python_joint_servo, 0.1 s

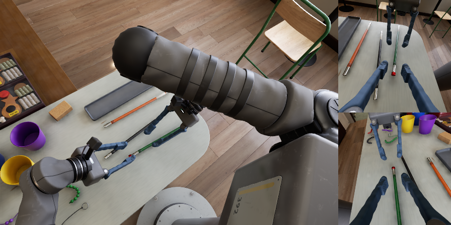R joints 99 -11 147 138 71 128 121, 345 -188 68, 42 70 -57, 86 -51 0, 36. L joints 53 23 -72 93 -98 79 -88, 396 -98 69, -41 -69 -60, -86 51 0, 36. Camera 269 58 763, 9 -46 -89, -89 -43 13
right.servo_j([1.721, -0.196, 2.561, 2.405, 1.239, 2.242, 2.104])
right.gripper.move(0.036)
left.servo_j([0.933, 0.409, -1.252, 1.631, -1.715, 1.370, -1.539])
left.gripper.move(0.036)

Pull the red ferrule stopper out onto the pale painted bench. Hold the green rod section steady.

right.servo_j([1.673, -0.219, 2.570, 2.375, 1.269, 2.269, 2.099])
right.gripper.move(0.030)
left.servo_j([0.911, 0.399, -1.264, 1.613, -1.724, 1.351, -1.552])
left.gripper.move(0.030)
